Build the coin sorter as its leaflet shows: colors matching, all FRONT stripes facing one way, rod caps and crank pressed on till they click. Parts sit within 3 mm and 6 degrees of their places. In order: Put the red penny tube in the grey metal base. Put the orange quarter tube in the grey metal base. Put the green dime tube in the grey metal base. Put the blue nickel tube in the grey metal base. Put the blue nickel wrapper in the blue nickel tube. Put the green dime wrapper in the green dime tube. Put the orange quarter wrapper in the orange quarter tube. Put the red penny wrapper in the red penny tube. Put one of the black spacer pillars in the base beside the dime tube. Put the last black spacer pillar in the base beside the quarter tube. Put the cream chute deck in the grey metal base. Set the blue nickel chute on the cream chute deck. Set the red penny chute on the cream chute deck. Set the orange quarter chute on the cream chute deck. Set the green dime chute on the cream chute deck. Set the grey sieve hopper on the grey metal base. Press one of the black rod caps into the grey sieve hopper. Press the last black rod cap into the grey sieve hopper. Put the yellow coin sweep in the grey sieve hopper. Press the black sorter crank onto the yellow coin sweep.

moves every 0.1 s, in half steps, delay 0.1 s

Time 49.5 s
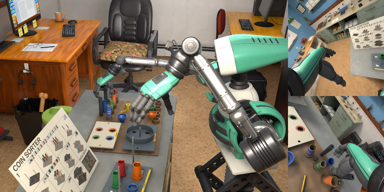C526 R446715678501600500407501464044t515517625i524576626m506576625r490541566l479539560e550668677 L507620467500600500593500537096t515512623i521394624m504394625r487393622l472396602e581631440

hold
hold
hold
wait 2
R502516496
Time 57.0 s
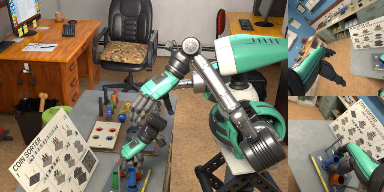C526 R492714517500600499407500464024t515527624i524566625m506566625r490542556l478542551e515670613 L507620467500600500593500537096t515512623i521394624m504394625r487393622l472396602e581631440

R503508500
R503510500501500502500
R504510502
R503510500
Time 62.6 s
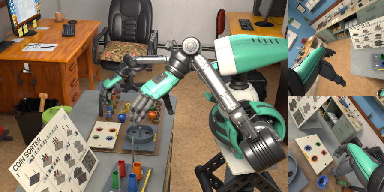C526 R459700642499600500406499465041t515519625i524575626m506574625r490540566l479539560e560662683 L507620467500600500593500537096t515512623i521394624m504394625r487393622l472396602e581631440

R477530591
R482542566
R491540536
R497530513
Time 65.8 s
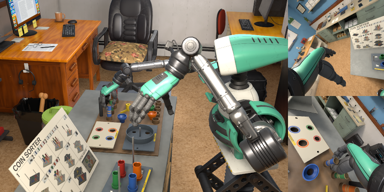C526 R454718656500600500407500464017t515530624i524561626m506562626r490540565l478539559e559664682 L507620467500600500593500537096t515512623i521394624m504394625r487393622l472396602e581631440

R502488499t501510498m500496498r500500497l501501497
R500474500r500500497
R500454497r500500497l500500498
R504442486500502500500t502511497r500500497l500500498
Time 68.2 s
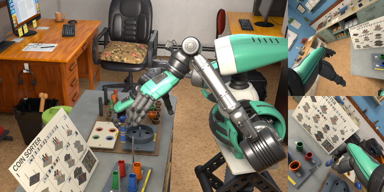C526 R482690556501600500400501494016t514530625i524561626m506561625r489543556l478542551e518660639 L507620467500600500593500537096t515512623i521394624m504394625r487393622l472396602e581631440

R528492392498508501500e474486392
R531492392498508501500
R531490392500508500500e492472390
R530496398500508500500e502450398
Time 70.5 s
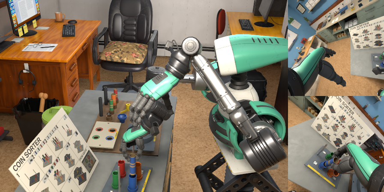C526 R493697517501600497400501505016t515530625i524561626m506561625r489543556l478542551e515653604 L507620467500600500593500537096t515512623i521394624m504394625r487393622l472396602e581631440

R500512500
R500512500
R500510500
R501508502
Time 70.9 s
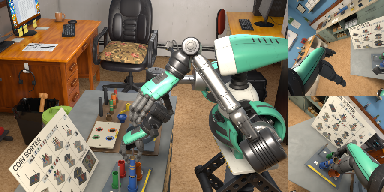C526 R493699517501600496400502505016t515530625i524561626m506561625r489543556l478542551e515655604 L507620467500600500593500537096t515512623i521394624m504394625r487393622l472396602e581631440

R501504502
hold
hold
R500516500
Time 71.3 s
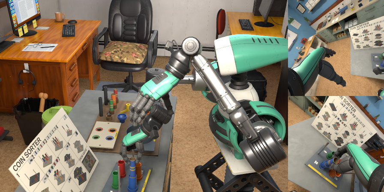C526 R493701518501600496400502505016t515530625i524561626m506561625r489543556l478542551e515656604 L507620467500600500593500537096t515512623i521394624m504394625r487393622l472396602e581631440

R500534500
R500554500498500501500
R500564500
R500552500e500518500
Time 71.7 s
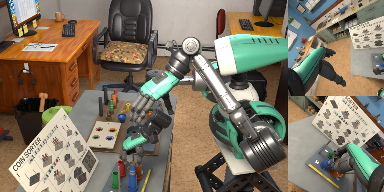C526 R493709517501600496400501505016t515530625i524561626m506561625r489543556l478542551e514661605 L507620467500600500593500537096t515512623i521394624m504394625r487393622l472396602e581631440

R500532500
R500512500
hold
hold
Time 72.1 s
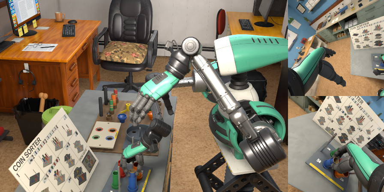C526 R492715517501600495400501505016t515530625i524561626m506561625r489543556l478542551e515662605 L507620467500600500593500537096t515512623i521394624m504394625r487393622l472396602e581631440

hold
Rt502507498i499496498m500498499
Rt500499500i500499500m500499500
Ri500501500m500501500
Rt500499500i500502500m500502500
Rt500499500i500502500m500503500
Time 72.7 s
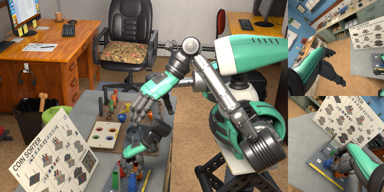C526 R492715517501600495400501505019t514528625i524562626m506562625r489543556l478542551e515662605 L507620467500600500593500537096t515512623i521394624m504394625r487393622l472396602e581631440

Rt500497500i500503500m500503500
Rt500493499i499509499m500508500r500498504l501498502
Rt501495499i499507499m500506500r500499504l500499503
Rr500498507l501498505
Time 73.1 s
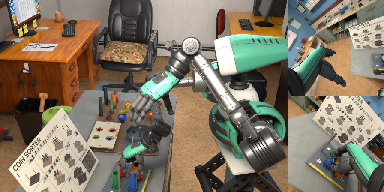C526 R492715517501600495400501505026t514525625i524566626m506566625r490543556l478542551e515662605 L507620467500600500593500537096t515512623i521394624m504394625r487393622l472396602e581631440

Rt501500500i500501500r500500504l500499504
R500492500t500501500r500500504
R500480500r500500502l500500502
R500460503r500500502
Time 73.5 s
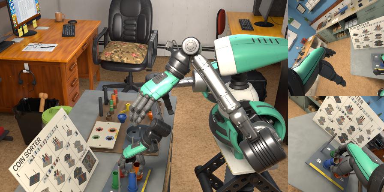C526 R492714517501600495400501505033t515523624i523571625m506570625r490541563l478540557e514661605 L507620467500600500593500537096t515512623i521394624m504394625r487393622l472396602e581631440

R499438506r500500502l501500502
R497420521500502500500
R491412543r500499501e498460538
R485420570502502499500e499460565
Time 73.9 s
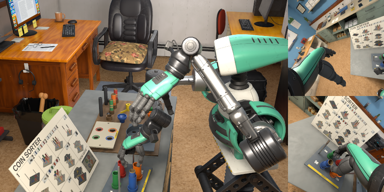C526 R492700520501600495400501506033t515523624i523571625m506570625r490541565l479540559e514655609 L507621467500600500593500537096t515512623i521394624m504394625r487393622l472396602e581631440

R480440592503502500500
R477462607
R476484613502502499500
R475494614e521506604
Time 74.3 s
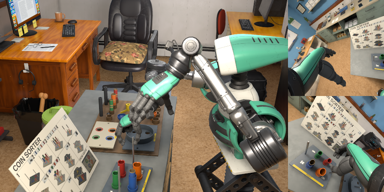C526 R487689540500600496400500507033t515523624i523571625m506570625r490540566l479540559e516652628 L507620467500600500593500537096t515512623i521394624m504394625r487393622l472396602e581631440

R475500614502504499500e528506601
R475502614e537506599
R476506613e545508595
R475506614502502499500e551506590
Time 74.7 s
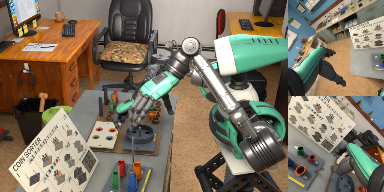C526 R482689564500600497400501509033t515523624i523571625m506570625r490540566l479540559e523653650 L507620467500600500593500537096t515512623i521394624m504394625r487393622l472396602e581631440

R475508614
R475508614501502502500
R476510613501502502500
R476510613
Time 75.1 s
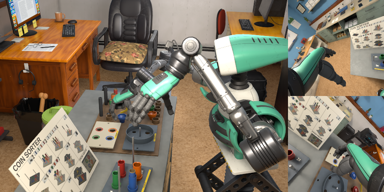C526 R477691584500600497401501510033t515523624i523571625m506570625r490540566l479540559e532655663 L507620467500600500593500537096t515512623i521394624m504394625r487393622l472396602e581631440

R476510613502504499500
R475510614
R475510614
R476514613501502502500
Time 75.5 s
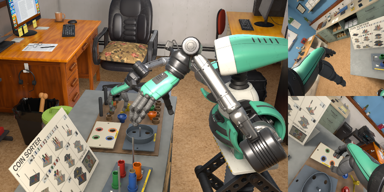C526 R471693611501600498401501512033t515523624i523571625m506570625r490540566l479540559e549658677 L507620467500600500593500537096t515512623i521394624m504394625r487393622l472396602e581631440

R476514613
R476514613501502502500
R476514613
R476516613502502499500
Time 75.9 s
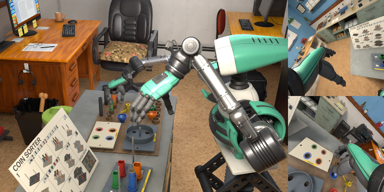C526 R465696634500600498401500513033t515523624i523571625m506570625r490540566l479540559e560659683 L507620467500600500593500537096t515512623i521394624m504394625r487393622l472396602e581631440

R476514613503504500500
R476516613
R476516613501502502500
R480524602
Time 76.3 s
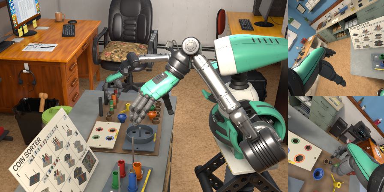C526 R460700658500600499401501515033t515523624i523571625m506570625r490540566l479540559e564659684 L507620467500600500593500537096t515512623i521394624m504394625r487393622l472396602e581631440

R483536581501502502500
R489542550
R495536522
R500524503
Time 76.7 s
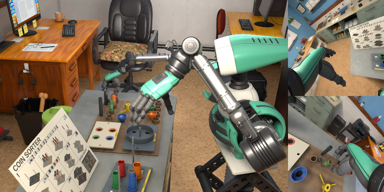C526 R456707673500600499401500516033t515523624i523571625m506570625r490540566l479540559e565660684 L507620467500600500593500537096t515512623i521394624m504394625r487393622l472396602e581631440

R502512499
hold
hold
hold
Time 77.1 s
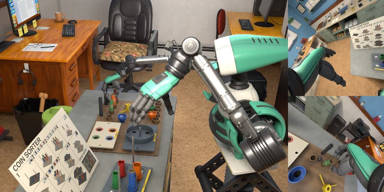C526 R456710673500600500401500516033t515523624i523571625m506570625r490540566l479540559e565660684 L507620467500600500593500537096t515512623i521394624m504394625r487393622l472396602e581631440

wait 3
R497516497
R496532495
R496542495
R499536498500502500500
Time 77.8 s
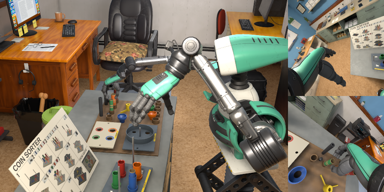C526 R456714672500600500401500516033t515523624i523571625m506570625r490540566l479540559e564661684 L507620467500600500593500537096t515512623i521394624m504394625r487393622l472396602e581631440

R502524499
hold
hold
hold
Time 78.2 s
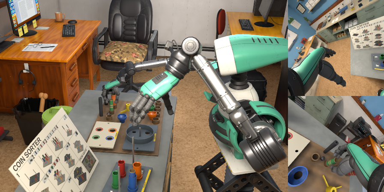C526 R456718672500600500401500517033t515523624i523571625m506570625r490540566l479540559e564662684 L507620467500600500593500537096t515512623i521394624m504394625r487393622l472396602e581631440

Rt500502500i500497500m500498500
Rt500504500i500495500m500495500
Ri500495500
Rt500503500i500495500m500495500
Rt500503500i500495500m500495500
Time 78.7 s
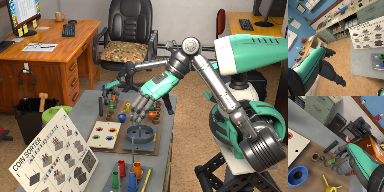C526 R456718672500600500401500517024t515527624i523565625m506565625r490540566l479540559e564662684 L507620467500600500593500537096t515512623i521394624m504394625r487393622l472396602e581631440

Rt500503500i500495500m500495500
Rt500503500i500495500m500495500
Rt500504500i500495500m500495500
Rt500499500i500494500m500495500
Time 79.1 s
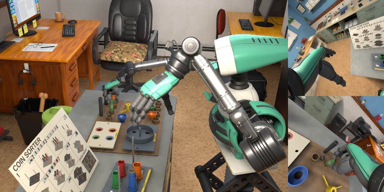C526 R456718672500600500401500517016t515529624i524560626m506560626r490540566l479540559e564662684 L507620467500600500593500537096t515512623i521394624m504394625r487393622l472396602e581631440

Rt500503499i500498499m500499499
Rt501508497i499498498m500498498r500500498l500500499
Rt501514496i499498498m500498498r500500497l500500497
R500498500t501512497i499496498m500496498l501500497
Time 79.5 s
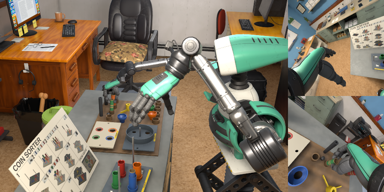C526 R456718672500600500401500517014t515530623i524560625m506559625r490540564l478540558e564662684 L507620467500600500593500537096t515512623i521394624m504394625r487393622l472396602e581631440

R500488500i499494499r500500497
R500472500t501509498i499494498r500500497l501501498
R501450494l500500498
R502436480r500500497l500500498
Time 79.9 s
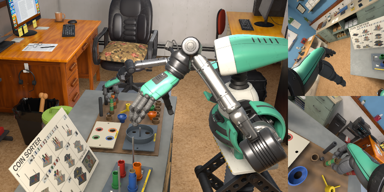C526 R456713672500600500401500517014t515531624i524559625m506559625r490540561l479540555e564661684 L507620467500600500593500537096t515512623i521394624m504394625r487393622l472396602e581631440

R505442447l500500498
R510454414r500501497l500501498
R513468393
R514474388
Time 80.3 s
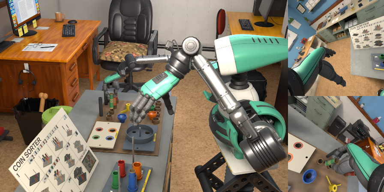C526 R458703656500600500401500517014t515531624i524559625m506559625r490541558l478541552e562660684 L507620467500600500593500537096t515512623i521394624m504394625r487393622l472396602e581631440

R514478385499498498500i499495499r500501499l500501499
R513478386
R513480386e454496478
R514480385r500501499
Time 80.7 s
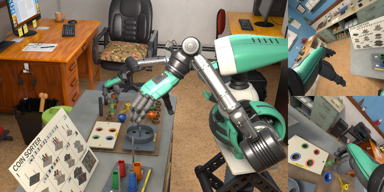C526 R461699635500600499401500516014t515531624i524559625m506559625r490542557l478542551e557661681 L507620467500600500593500537096t515512623i521394624m504394625r487393622l472396602e581631440

R515480386
R514482385
R514482385
R514484385e433494446
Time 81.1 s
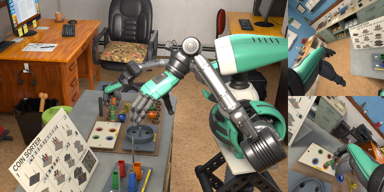C526 R465694609500600499401500516014t515531624i524559625m506559625r490542556l478542551e542661672 L507620467500600500593500537096t515512623i521394624m504394625r487393622l472396602e581631440

R515486386
R515486386
R514486385
R514488385
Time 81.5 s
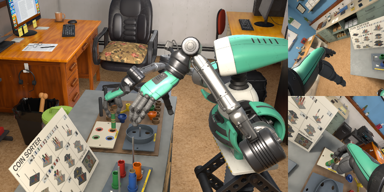C526 R467692588500600499401500516014t515531624i524559625m506559625r490542556l478542551e531660662 L507620467500600500593500537096t515512623i521394624m504394625r487393622l472396602e580631440

R514488385e447488414
R514490385e454484409
R517492385e460486404
R517492385e466490399
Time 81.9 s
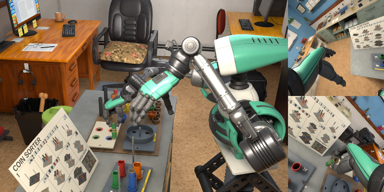C526 R471690561500600499401500516014t515531624i524559625m506559625r490542556l478542551e518658639 L507620467500600500593500537096t515512623i521394624m504394625r487393622l472396602e581631440

R515492386e473490395
R514492385e482488393
R514492385
R515496389
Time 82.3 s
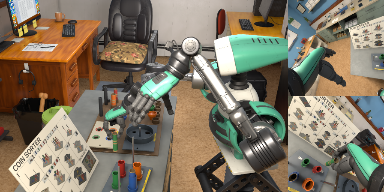C526 R474688536501600500401501516014t515531624i524559626m506559625r490542556l478542551e514655616 L507620467500600500593500537096t515512623i521394624m504394625r487393622l472396602e581631440

R515512408
R511530431
R504534463
R501528489
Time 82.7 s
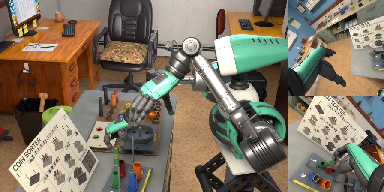C526 R477693521501600500401501516014t515531624i524559626m506559625r490542556l478542551e515657602 L507621466500600500593500537096t515512623i521394624m504394625r487393622l472396602e581631440

R498516501
R500508503
hold
hold
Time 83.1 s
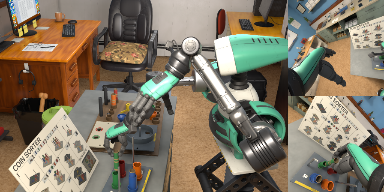C526 R477695521500600499401501516014t515531624i524559626m506559625r490542556l478542551e515658602 L507620467500600500593500537096t515512623i521394624m504394625r487393622l472396602e581631440

hold
hold
R501500502
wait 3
R497502500
R497504500
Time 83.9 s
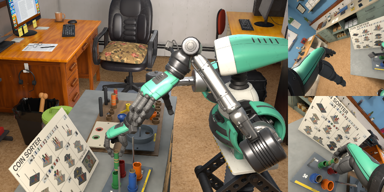C526 R477695521500600499401501516014t515531624i524559626m506559625r490542556l478542551e515658602 L507620467500600500593500537096t515512623i521394624m504394625r487393622l472396602e581631440

R497508500498500501500
R497510500
R497510500497500500500e499500506
R499510498
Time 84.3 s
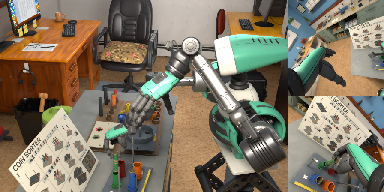C526 R476697521500600498401500516014t515531624i524559626m506559625r490542556l478542551e515659603 L507620467500600500593500537096t515512623i521394624m504394625r487393622l472396602e581631440

R500510500
R500512500
R500510500
R500508500
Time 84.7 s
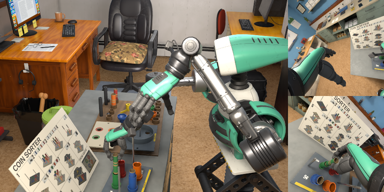C526 R476699521500600498401501516014t515531624i524559626m506559625r490542556l478542551e515660603 L507620467500600500593500537096t515512623i521394624m504394625r487393622l472396602e581631440

R501506502
hold
hold
hold
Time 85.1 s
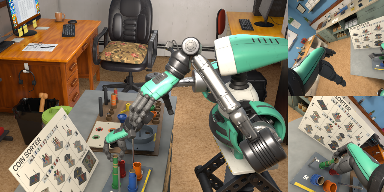C526 R476701521500600498401501516014t515531624i524559625m506559625r490542556l478542551e515660603 L507620467500600500593500537096t515512623i521394624m504394625r487393622l472396602e581631440

R500516500
R502534499
R502556499
R500562500498500501500
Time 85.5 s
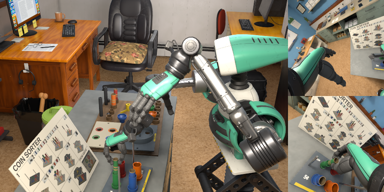C526 R476707521500600498401501516014t515531624i524559625m506559625r490542556l478542551e515664603 L507620467500600500593500537096t515512623i521394624m504394625r487393622l472396602e581631440

R501552502
R501530502
R500514500
hold
